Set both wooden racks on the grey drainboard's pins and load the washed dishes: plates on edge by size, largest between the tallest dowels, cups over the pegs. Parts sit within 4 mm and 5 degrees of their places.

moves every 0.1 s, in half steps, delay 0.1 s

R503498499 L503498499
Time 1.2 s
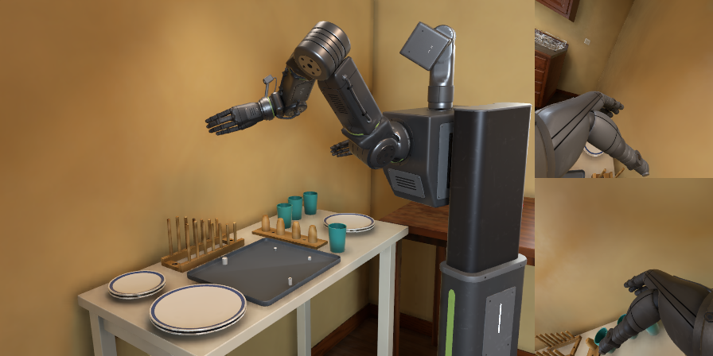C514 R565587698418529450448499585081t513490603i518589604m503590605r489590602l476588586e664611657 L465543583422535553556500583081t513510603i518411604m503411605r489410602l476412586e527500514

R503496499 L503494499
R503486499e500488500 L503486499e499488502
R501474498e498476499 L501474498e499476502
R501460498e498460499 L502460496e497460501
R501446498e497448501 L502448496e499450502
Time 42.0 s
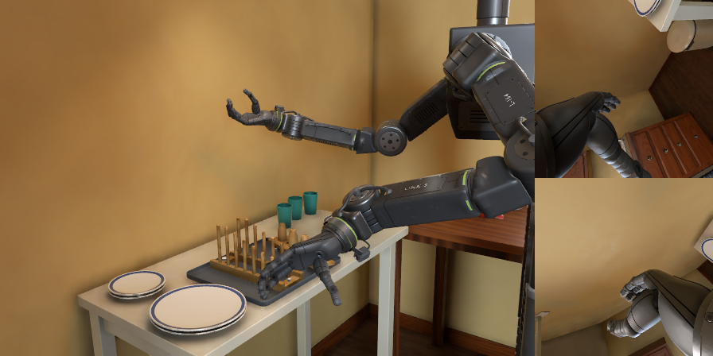C514 R474530612454414477414549488043t513512605i518568606m503567605r490568602l477569592e587562599 L506598426486569429597497478081t513520598i518401598m504400600r489400596l476403579e595541412

R575498485403494496500 L470460449589504478500e522512505
R594496481402494498500 L469454451591514488500e509510504
R604496478403492501500 L463444460592522499500e493502501
R605494475404492503500 L458430471590526509500e478502501
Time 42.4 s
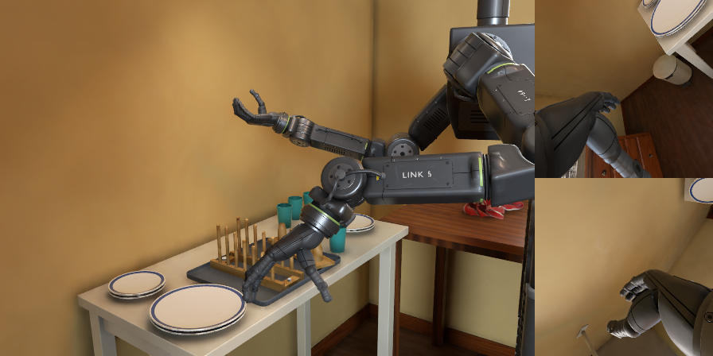C514 R484530611452415522416538461044t513511605i518568606m503567605r490568602l477569592e599574591 L501593419497595469596494474081t513520598i518401598m504400600r489400596l476403579e597542412

R605494475404494503500 L453412488586530523500
R605494477404494505500e575542455 L453398501584530533500
R601496479404494505500e569532458 L455392517578532541500
R596500481405496508500e560524463 L462392531572530545500
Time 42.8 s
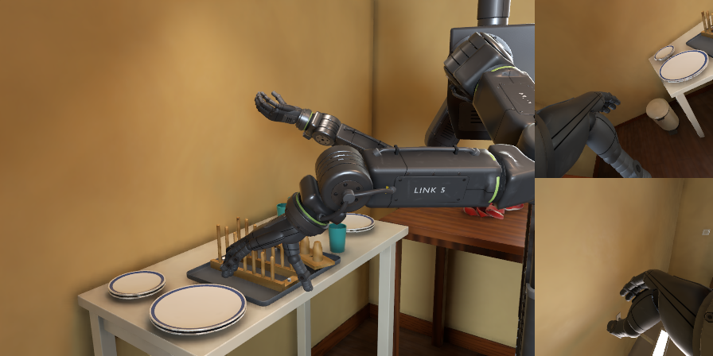C514 R501530608451438561417511445044t513511605i518568606m503567605r490568602l477569592e612581586 L493580417486597517590520462081t513520598i518401598m504400600r489400596l476403579e591545414

R578516487404498510500e547518453 L475400557561526545500
R559538491404500510500e535514446 L489412585552520541500
R535560496406502510500e524508441 L503422615542514534500
R520578500406502510500e518504451 L515430638533512530500
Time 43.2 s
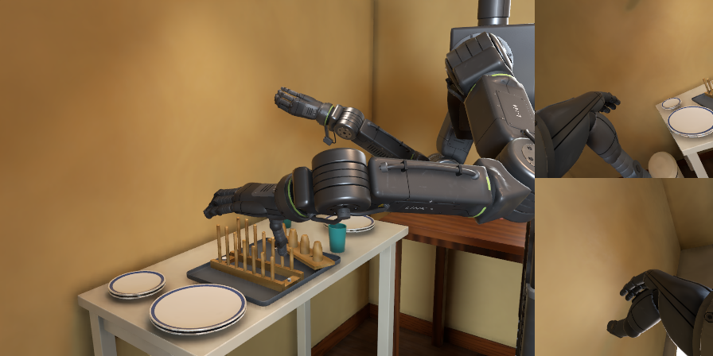C514 R512535606451476584419478446044t513511605i518568606m503567605r490568602l477569592e619584578 L488564427468580550576553463081t513520598i518401598m504400600r489400596l476403579e588552419

R510588502405504512500e512502464 L521434649527510527500
R507594503405506512500e508502482 L525438651526510525500
R505596504405508512500e506502496 L524444642525508522500
R504596506405510512500e502500510 L522450623522508521500
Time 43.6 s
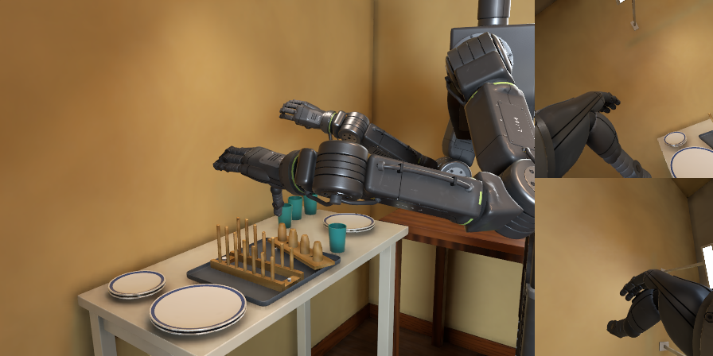C514 R514550606454519587420449468044t513511605i518568606m503567605r490568602l477569592e621584574 L490553449460566563565569469081t513520598i518401598m504400600r489400596l476403579e592560425

R503594508405512512500e502500521 L516466586
R503596508405514512500e500500530 L511480549508504508500
R503596508405516512500e499500537
R505598509406518510500e499500541
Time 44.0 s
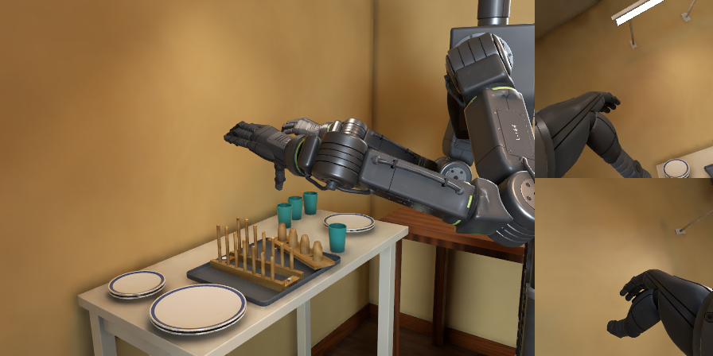C514 R514567607456557569423436504044t513511605i518568606m503567605r490568602l477569592e621584578 L492547463457558569559576473081t513520598i518401598m504400600r489400596l476403579e593564428

R504598511406522510500e498498545 L505498504
R506598511406524509500e498496549
R503600512407528507500e497494551
R505602513408530505500e496494553
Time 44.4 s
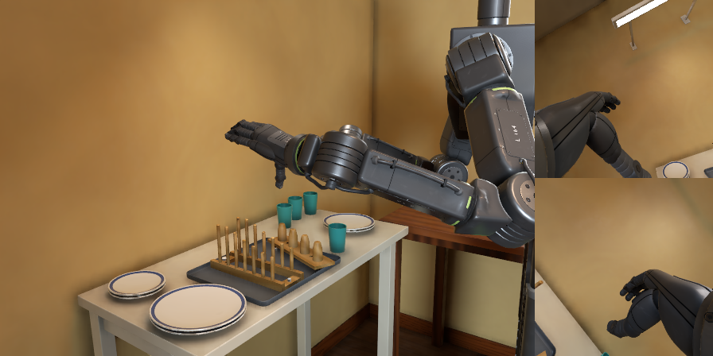C514 R514584607458583537430445545044t513511605i518568606m503567605r490568602l477569592e621584586 L492547463457558570559576473081t513520598i518401598m504400600r489400596l476403579e593564428

R505602513409532503500e493492554
R505600513412534500500e494490557
R504600511419532499500e496488553
R504600511430528500500e498488549
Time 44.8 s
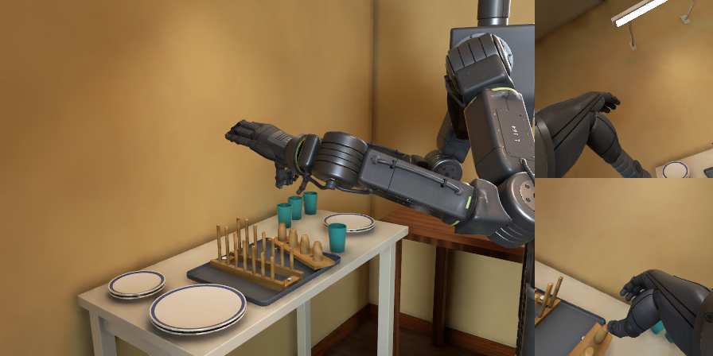C514 R515601608460592499442475577044t513511605i518568606m503567605r490568602l477569592e621583595 L492547463457558570559576473081t513520598i518401598m504400600r489400596l476403579e593564428

R506602507450520500500e499488546
R504602506468514499500e499488541
R505602504483508499500e497492523
R504596502e494496504
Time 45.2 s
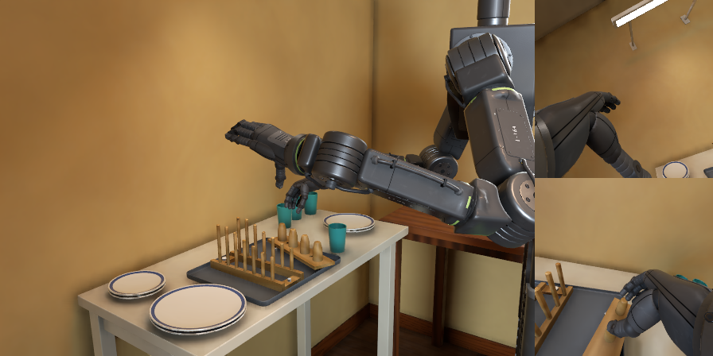C514 R515618608459589479451499587044t513511605i518568606m503567605r490568602l477569592e620581601 L492547463457558570559576473081t513520598i518401598m504400600r489400596l476403579e593564428

R504568502
hold
hold
hold
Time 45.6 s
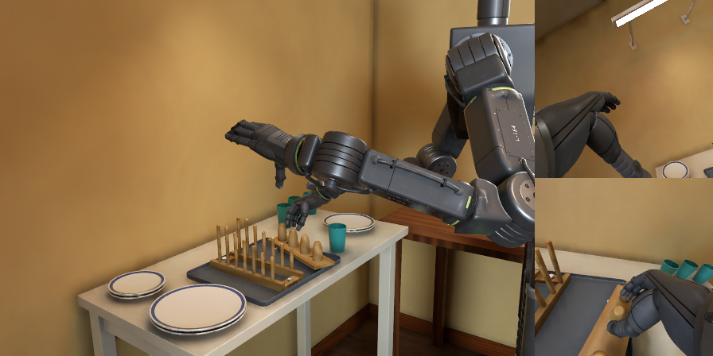C514 R515629608459588477452500588044t513511605i518568606m503567605r490568602l477569592e620581600 L492547463457558570559576473081t513520598i518401598m504400600r489400596l476403579e593564428

hold
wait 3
R504496502
hold
hold
